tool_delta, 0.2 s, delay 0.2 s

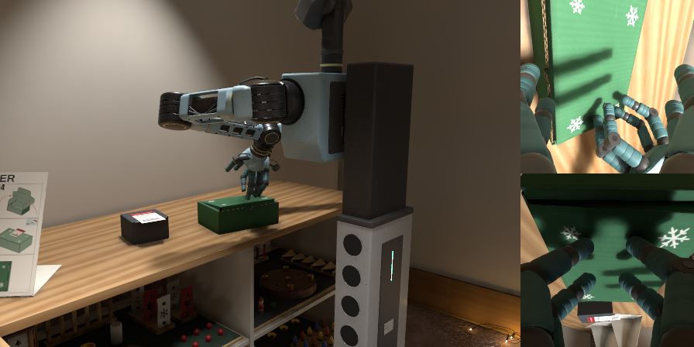R -32 360 1616, -30 91 -30, 60 -7 -80, 27, tips 18 -19 131, 19 24 133, -19 19 131, -19 -19 131. L -60 308 1517, -40 80 44, -53 -59 60, 112, tips 19 66 131, 19 -66 131, -19 -61 133, -19 66 131. Base. Camera 1230, 0 18 98, 100 0 0

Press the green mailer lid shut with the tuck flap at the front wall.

R506502514500500500499t500499500i500498499m500500500r500500500 L513513480i500500500m500495498r500501500 B500500500
